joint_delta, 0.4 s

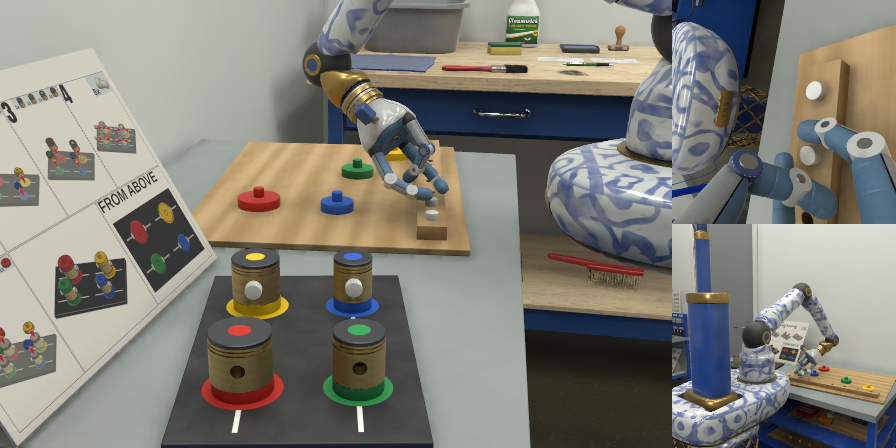R joints 1 54 -11 92 23 89 6, 382 21 66, -71 41 -58, 50 -30 -81, 31, tips 0 29 102, 18 11 147, -18 10 147. Torso joints 578. Base. Camera 314 1125 399, 18 -92 -34, -98 -19 0

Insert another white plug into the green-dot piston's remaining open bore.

R506511499482497507498500t500500500m500500500 B500500500
